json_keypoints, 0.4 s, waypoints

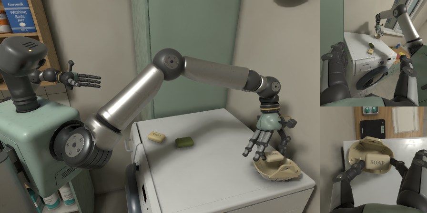R 458 -720 92, -29 -30 -91, -73 69 1, 58, tips 0 -30 144, 23 98 133, 0 46 147, -23 102 130. L 388 120 244, 20 -97 -11, -94 -22 25, 126, tips 0 76 145, 23 -74 147, 0 -74 147, -23 -74 147. Camera -184 -647 550, 76 47 -45, 51 -86 -3
{"right": {"points": [492.9, -684.2, 201.5, 486.6, -746.7, 92.1, 430.0, -693.1, 92.5], "thumb": [0.0, -29.6, 144.2], "index": [23.0, 98.4, 132.9], "middle": [0.0, 46.1, 147.3], "ring": [-23.0, 102.3, 129.5]}, "left": {"points": [364.2, 236.6, 257.2, 318.7, 103.7, 262.4, 456.7, 135.4, 226.5], "thumb": [0.0, 75.8, 144.9], "index": [23.0, -74.1, 146.5], "middle": [0.0, -74.1, 146.5], "ring": [-23.0, -74.1, 146.5]}}

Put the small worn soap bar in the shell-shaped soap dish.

{"right": {"points": [499.5, -691.8, 189.9, 486.7, -749.9, 81.1, 441.7, -705.7, 81.1], "thumb": [0.0, -18.7, 142.0], "index": [23.0, 101.9, 129.6], "middle": [0.0, 32.1, 146.5], "ring": [-23.0, 102.1, 129.4]}, "left": {"points": [363.9, 236.8, 257.2, 318.4, 104.0, 262.3, 456.5, 135.7, 226.6]}}
